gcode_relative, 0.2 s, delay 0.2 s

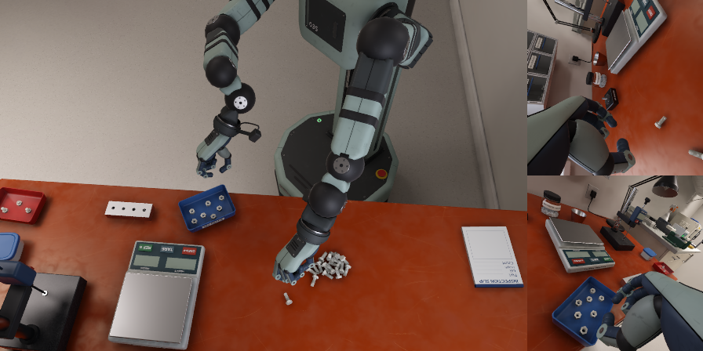R 590 120 110, 15 30 -94, 96 -28 6, 8, tips 14 25 90, 15 54 92, 5 37 62, -8 33 56. L 610 440 122, 6 35 -93, -98 17 0, 11, tips 15 -23 90, 15 -56 91, 5 -36 63, -9 -34 55. Camera 801 651 1006, -28 -43 -86, -78 63 -6

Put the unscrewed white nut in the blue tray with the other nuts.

M2
